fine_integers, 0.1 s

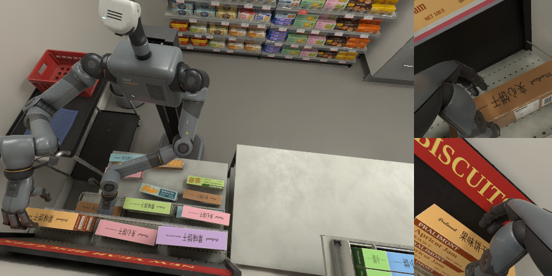R 679 -175 567, 25 1 -97, 97 8 25, 66, tips 17 5 124, 27 88 125, 6 88 125, -16 88 121. L 628 -133 209, 1 -25 -97, -100 -5 1, 61, tips 17 -8 124, 27 -85 125, 6 -85 125, -16 -86 121. Base. Camera 662 366 1254, -44 -7 -89, -18 98 1
67949,-17454,56671,20026,21657,2641,6611,1678,541,12380,2731,8799,12493,560,8804,12475,-1627,8793,12079,62776,-13263,20870,21450,-20282,2624,6118,1676,-760,12388,2705,-8516,12491,560,-8541,12473,-1606,-8564,12108,0,0,0

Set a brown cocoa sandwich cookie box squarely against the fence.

67889,-17438,56711,20023,21657,2649,6650,1667,554,12382,2743,8867,12490,560,8779,12476,-1647,8813,12080,62799,-13276,19550,21461,-20285,2670,4226,1676,-1860,12388,2605,-7416,12491,560,-7341,12473,-1506,-7364,12108,10,0,-2
